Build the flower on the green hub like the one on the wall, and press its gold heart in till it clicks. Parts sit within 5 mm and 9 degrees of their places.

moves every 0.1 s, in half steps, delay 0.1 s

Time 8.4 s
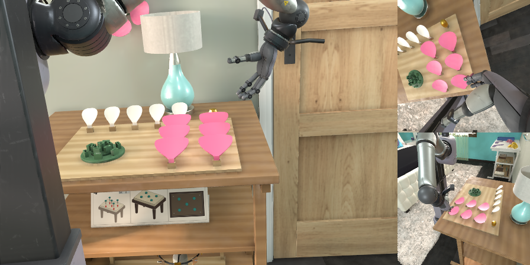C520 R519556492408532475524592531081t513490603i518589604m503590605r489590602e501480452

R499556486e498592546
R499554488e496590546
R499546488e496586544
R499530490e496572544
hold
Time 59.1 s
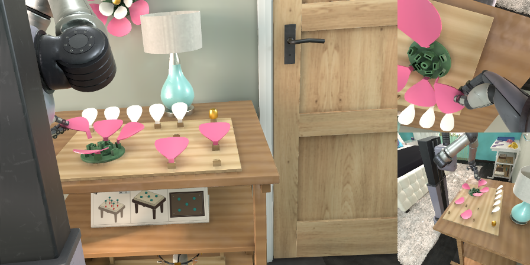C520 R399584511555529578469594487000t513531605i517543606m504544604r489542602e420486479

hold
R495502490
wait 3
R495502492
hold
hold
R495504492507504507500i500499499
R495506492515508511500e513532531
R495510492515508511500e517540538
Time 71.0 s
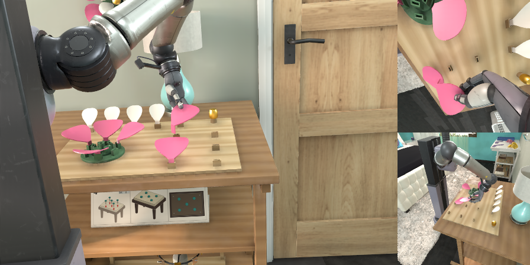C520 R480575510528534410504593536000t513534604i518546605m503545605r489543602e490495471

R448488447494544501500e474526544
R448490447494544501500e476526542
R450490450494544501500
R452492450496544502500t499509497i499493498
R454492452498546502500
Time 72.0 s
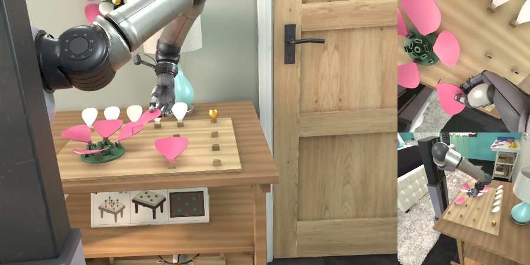C520 R462575503461535415524593527000t513533604i517546605m503545605r489543602e498496461

R468490471508550503500
R472490478510548501500
R475490482512546501500
R481490488512542501500
R489492493512536499500
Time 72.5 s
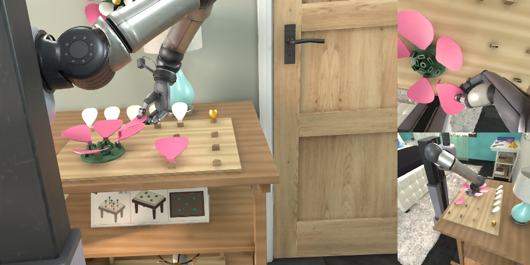C520 R454579500434535434531593518000t513533604i517546605m503545605r489543602e502497454

R496492496512530499500
R502492498512522497500
R506490502512516497500
R508486505
hold
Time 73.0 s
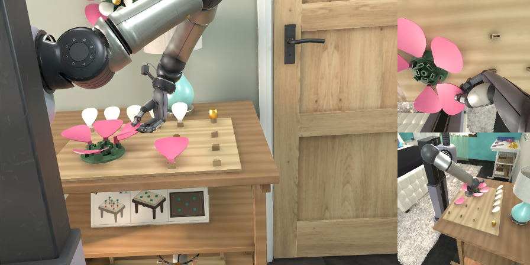C520 R452583498423535446533593513000t513533604i517546605m503545605r489543602e503498452

R512476505
hold
hold
R507476507506496501500
R503482506500492504500
R501486506500492504500
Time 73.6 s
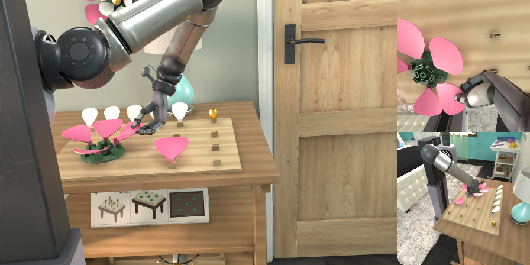C520 R452584498423534446533594512000t513533604i517546605m503545605r489543602e503499454

R501486506
R504484504506498501500
R506486501e473512560
R506488499e475512556
R506488499
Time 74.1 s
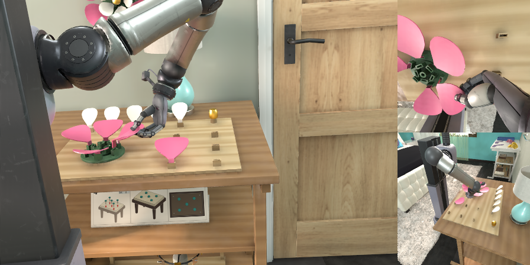C520 R451586499424530443530595510000t513533604i517546605m503545605r489543602e503501456

R508488501
R506488501
R506492501
R504494498506500497500
R504496498
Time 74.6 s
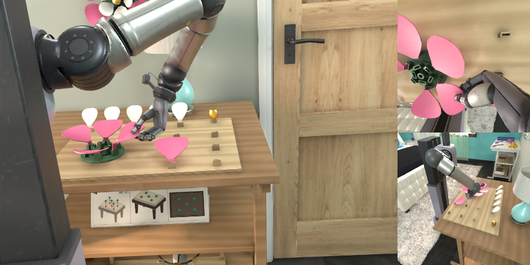C520 R451589499423530443530595510000t513533604i517546605m503545605r489543602e503502457

R504496496504500496500
R504492496
hold
hold
hold
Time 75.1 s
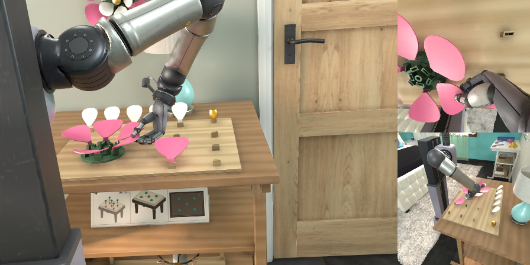C520 R450591499423530443530595510000t513533605i517546605m503545605r489543602e502503459

R506482499504498498500t499506498i500495498m500499500
Rt500502499i500498499m500499500r500499500
Rt500499500i500501500m500501500r500501500
Rt500498500i500502500m500503500r500503500
Rt500497500i500504500m500504500r500504500
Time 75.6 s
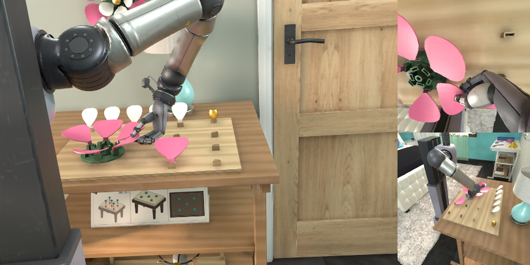C520 R450591499424530443530595510003t513531605i518548605m503546605r489544602e502503459

Rt500496500i500504500m500505500r500505500
Rt500493500i500506500m500506500r500510500
Rm500505500
hold
Rt500499500
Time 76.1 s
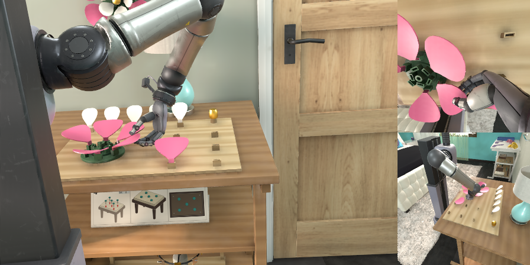C520 R450591499424530443530595510017t513524605i518554605m503554605r489554602e502503459

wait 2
R504480494
R504478494
R506478497
R512474501
R521472508506500499500
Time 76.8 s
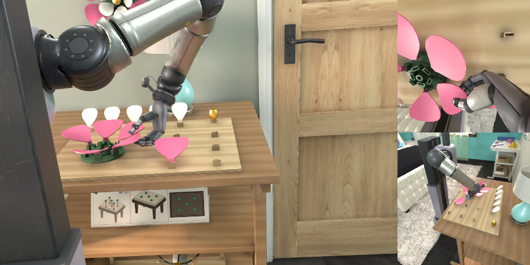C520 R450590499424530443530595510017t513524605i518554605m503554605r489555602e502503459

R531466517
R538460523
R538448523508498499500
R537438519512498499500
R547426514520498500500
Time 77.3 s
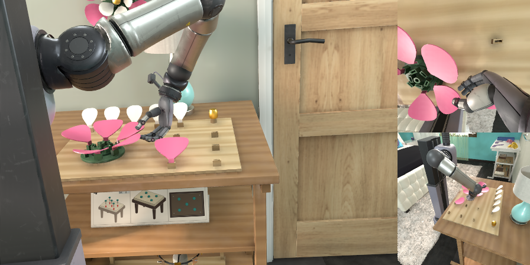C520 R456587503424530443530595510017t513524605i518554605m503554605r489555602e503503457

R570422506524500500500
R605432495528500500500e501492490
R630448477528500502500e505498484
R642470460526500502500
R643492446520502502500
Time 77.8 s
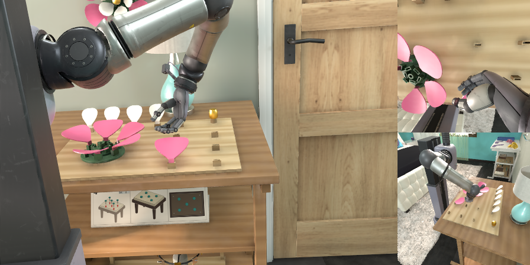C520 R470583501424531443526595517017t513524605i518554605m503554605r489555602e508504447

R628512435514504501500
R609530425508504501500e514544505
R580536427504504500500
R556540427
R536534429
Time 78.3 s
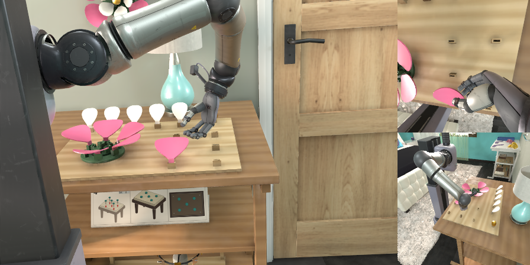C520 R487587497424534444520594528017t513524605i518554605m503554605r489555602e509506443

R526528430490506497500
hold
hold
hold
hold
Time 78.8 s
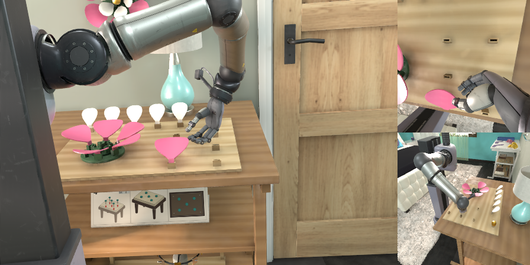C520 R488590497425534444519593530017t513524605i518554605m503554605r489555602e510507443

R522510434
hold
R518514427486506495500
R509522416484506495500
R500532404480506496500e509546509
R490536401e511550507
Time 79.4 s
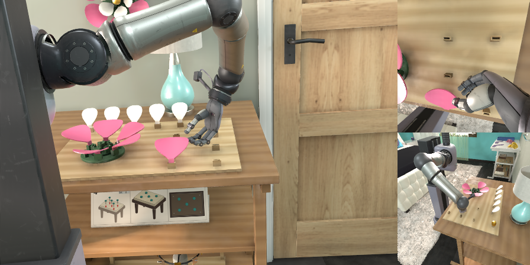C520 R486592495425533443519594529017t513524605i518554605m503554605r489555602e510507443

R492534405e509544511
R496530409e507538517
R501528414482506496500
R507526418
hold
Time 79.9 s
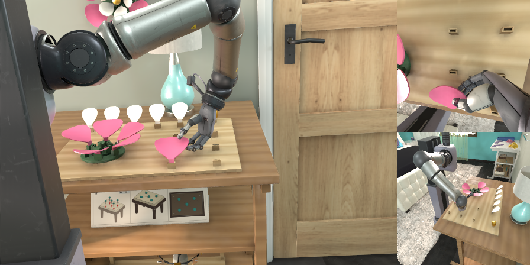C520 R482593492425534444520593530017t513524605i518554605m503554605r489555602e509505442

hold
Rt500506500i500495500m500496501r500495500
hold
Rt500506500i500494500m500495500r500495500
Rt500506500i500494500m500494500r500495500
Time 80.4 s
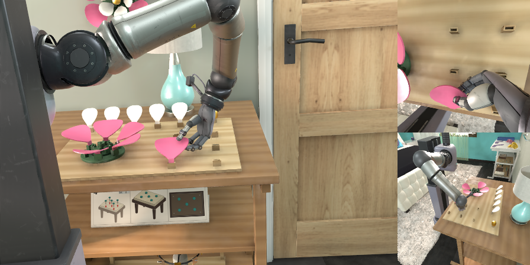C520 R482593492425534444520593530007t513530605i518550606m503550606r489550602e509505442

Rt500505500i500494500m500494500r500495500
Ri500494500m501494500r500494500
R520516431t500504498i500498499m501499499r500493500
R520506433484504497500t501509497i500496498m500499498
R519492441486504497500t501511496i499496497m500499498r501498499e502524524
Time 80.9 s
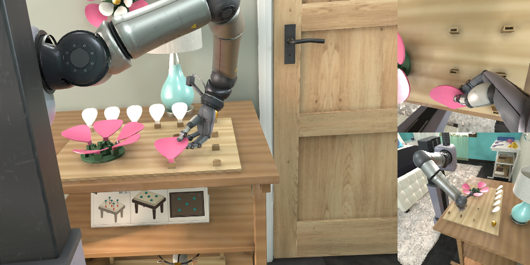C520 R482593492425534444520593530001t513531605i518544606m504545605r489543603e509504442

R518474449490504497500t501512496m500498499r501497499e495506530
R516466457492500497500t501511496e491498537
R509460465496492498500i500495498r500499499e488498541
R500462472498484496500t500508497i500493498r500499499e488502545
R492460479502478496500e490508549
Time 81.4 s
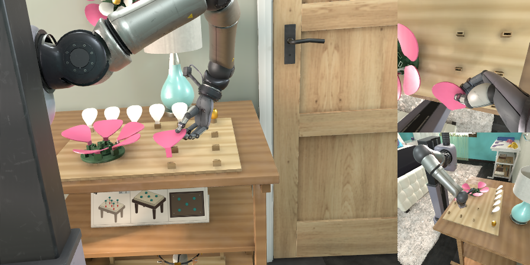C520 R480585492429534439517593532000t514534604i517547606m503545605r489542602e506498443

R483454489506472497500e487508555
R472448498510466497500e483504563
R461444507512460499500
R449442512514456499500
R435444513516452501500e458496593
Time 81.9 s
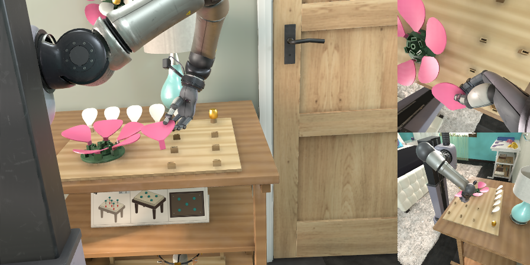C520 R471580493448534422506593536000t513533604i518546606m503545605r489542602e504496448

R427450508514448501500e449494600
R422460501510448503500e443498610
R418468493504446502500e432498619
R413476489502446504500e421500626
R411486480498444504500e411502629
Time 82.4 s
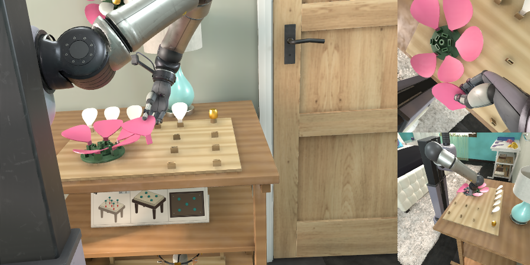C520 R457576494477535409491592537000t513533604i518546606m503545605r489542602e498495458

R410490476496444506500
R410492474496444506500
R408496472494444505500
R408498470494444503500
R410500470494444503500
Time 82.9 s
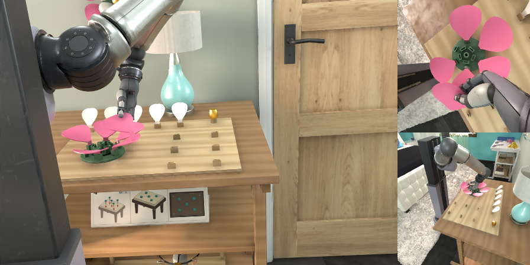C520 R440575495509535407475591532000t513533604i518546606m503545605r489542602e484491473

R412500468494444503500t499508497r500500501
R414502469494444503500
R416504469492444503500e382546584
R418508467492444501500m500498499r500498499e381554578
R422510467492442501500
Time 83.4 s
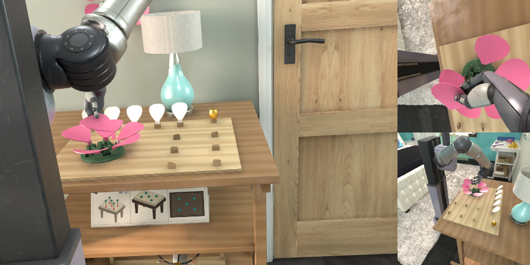C520 R425574496537536414464591522000t513533604i518546606m503545605r489542603e470491482

R424512468492442501500
R428514468492442501500
R430518470492444501500
R434520470492444501500
R440522471492444501500
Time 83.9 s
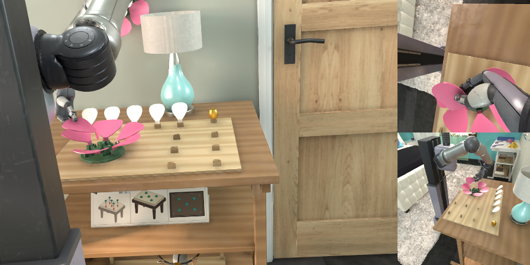C520 R408577497566536434457590506000t513533604i518546606m503544605r489541603e447495490

R446524471492446501500
R456524470492450499500
R464526473494456499500
R474526472494464498500
R484526473494470499500
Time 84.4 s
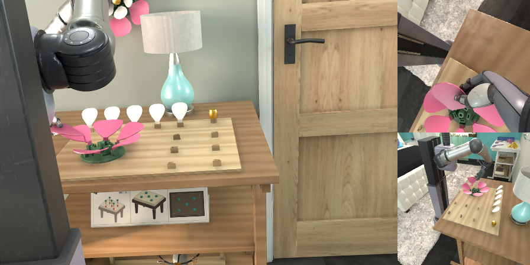C520 R398581497582536455456589491000t513533604i518546606m503544605r489541603e432500492

R494524473494478498500
R500520474496484498500
R504516474
hold
hold
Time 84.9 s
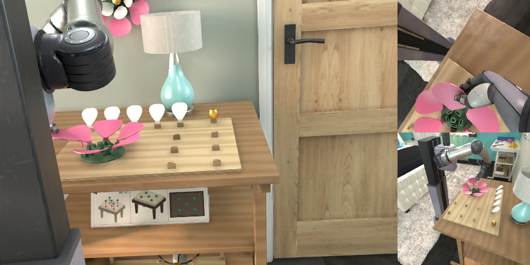C520 R396584498585536462456589488000t513533604i518546606m503544605r489541603e429502492

hold
hold
hold
R510504473
R512504473
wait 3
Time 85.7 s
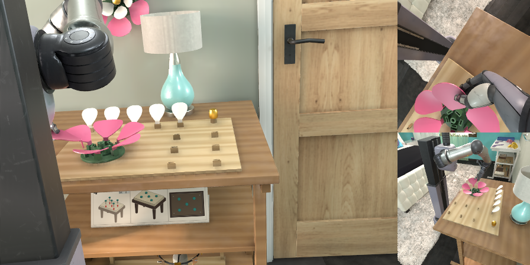C520 R397584498585537462456589488000t513533604i518546606m503544605r489541603e429502492

hold
R510510475496488498500
R512514475498486500500t499507498r501498499e491550515
R512518473498486498500e491552515
R510518473
R508516475496492498500
R508514477
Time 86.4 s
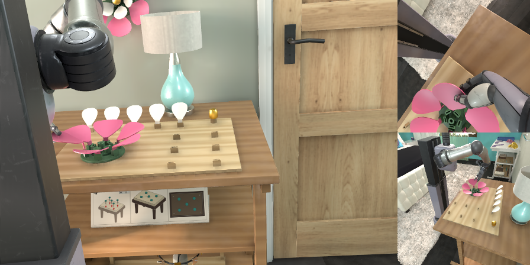C520 R397586497586537465456589487000t513532605i517545606m503544604r490541602e429503492

R508514477
R508514477
R508516475
R510516475
R510518475
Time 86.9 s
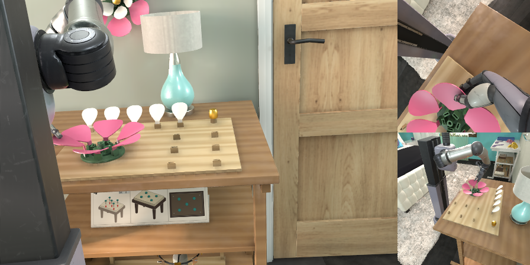C520 R397588498586538466456589487000t513532605i517545606m503544604r490541602e429505493

R510516475
R510514477
R508508477
hold
hold
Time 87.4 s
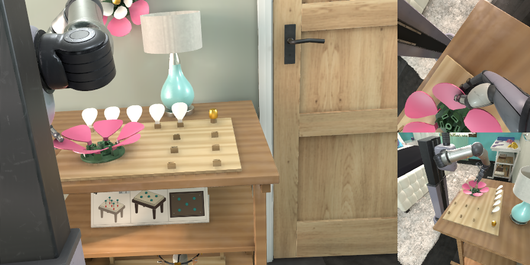C520 R398591498586538466456589487000t513532605i517545606m503544604r490541602e428506493

Rt499506498i500496498m500499499r500499499
Rt500502500i500499500m500499500r500499500
Rt500499500i500501500m500501500r500501500
Rt500498500i500502500m500502500r500502500
Rt500497500i500503500m500504500r500504500
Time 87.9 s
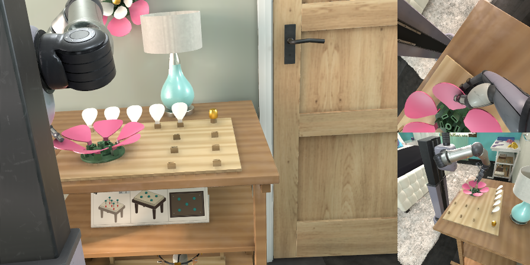C520 R398591498586538466456589487002t513531605i518547606m503545605r490541602e428506493

Rt500496500i500504500m500505500r500505500
Rt500494500i500507500m500507501r500511500
Rm500506501
Rr500507500
Rm500502500
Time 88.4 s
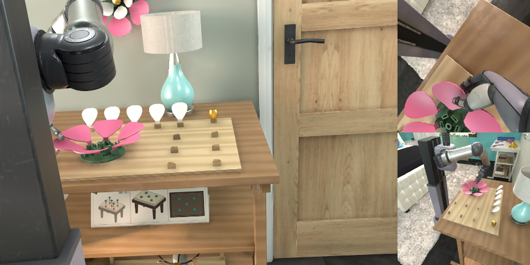C520 R398591498586538466456589487016t513525605i518554606m503553605r490553602e428506493

hold
Rr500501500
hold
R508502475
hold
R510500475
R508500477
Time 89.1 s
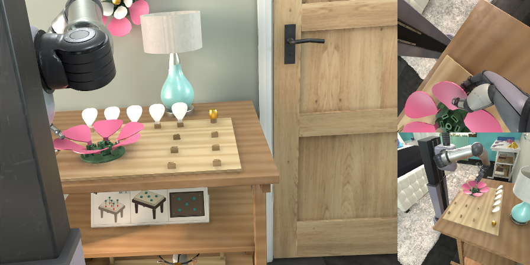C520 R398590498586538466456589487018t513524605i518555606m503554605r490555602e429506493

R500496478
R490494481
R477488484494492496500
R471484488
R477476490498494496500
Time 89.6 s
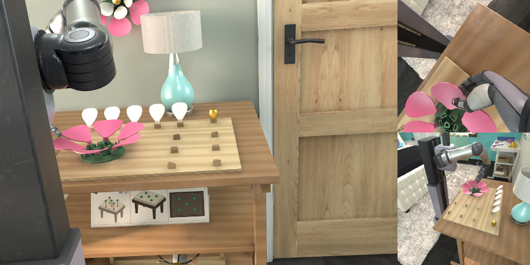C520 R395589499586537466456589487018t513524605i518555606m503554605r490555602e427505493

R492468495502496496500
R515460511512500497500
R536456531520504496500
R556460553529508494500e525506508
R571466566533510493500
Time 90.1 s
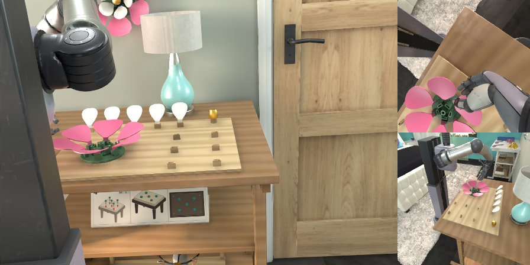C520 R395579509584542466455589501018t513524605i518555606m503554605r490555602e428499490

R580478575533510493500
R584488575531508491500
R584498573529506488500
R582510569527504486500
R581522565523504484500
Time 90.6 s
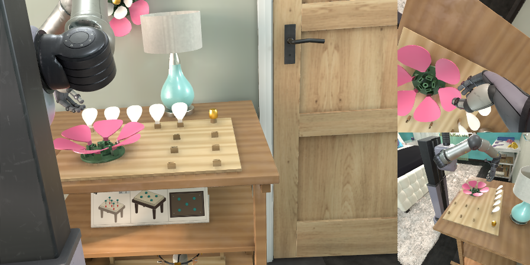C520 R409573534580551468459585533018t513524605i518555606m503554605r490555602e436494489

R579536559522504482500
R576550547522504480500e476608542
R569562534520504480500
R559578511516502479500
R547594488510500481500
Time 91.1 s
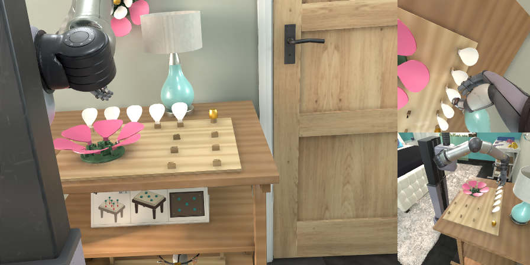C520 R423575558579554471471574561018t513524605i518555606m503554605r490555602e437499492

R531602461499494484500
R517598439491490487500
R507586422485488489500
R501574414
hold
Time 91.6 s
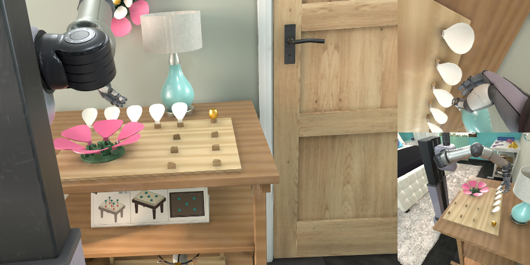C520 R429584565579555473477568570018t513524605i518555606m503554605r490555602e435505494

hold
hold
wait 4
R494542407
hold
hold
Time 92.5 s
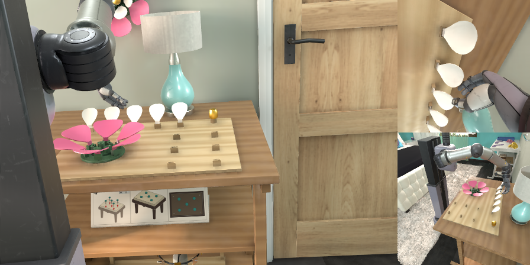C520 R429585565579555474477567570018t513524605i518555606m503554605r490555602e435506494

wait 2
R500548408
R510554405
R520560401477488492500
R524564402476488494500
R520562403
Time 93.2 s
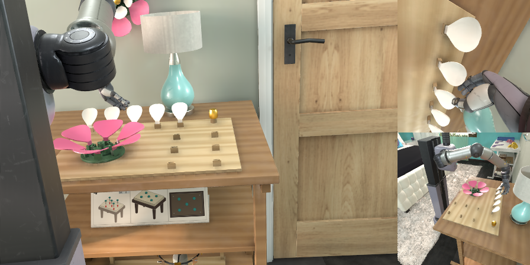C520 R432587564579555474477568570018t513524605i518555606m503554605r490555602e437505494

R516558405
R508552408478488494500
hold
hold
Rt500506500i500494500m500496500r500496500
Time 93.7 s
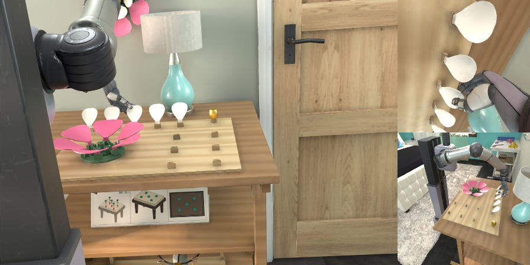C520 R435589563579555474476567570018t513524605i518555606m503554605r490555602e439504494

Rt500507500m500495500r500495500
Ri500493499m500495500r500495500
Rt500506499i500493499m500495500r500495500
Rt500506500i500494500m500495500r500495500
Ri500495500m500495500r500495500
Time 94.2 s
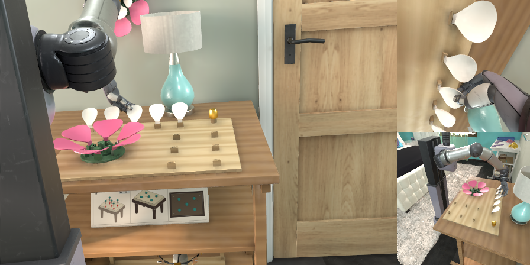C520 R435589562579555474476567570004t513531605i518547605m503548605r490549602e440504494

Rt500501500i500499500r500494500
Rt500506497i500496498m500499499r500494500
Rt501511495i499494497
hold
Rt501510497m500498499r500498500
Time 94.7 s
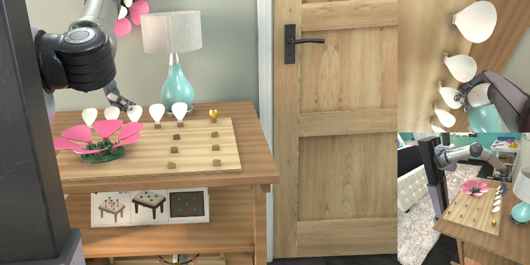C520 R435589562579555474476567570000t513533604i518545606m503546605r489541603e440504494

R493534415m500497499
R493524415
R493510415477488492500
R491500415477486492500
R488488409479484492500e491540513
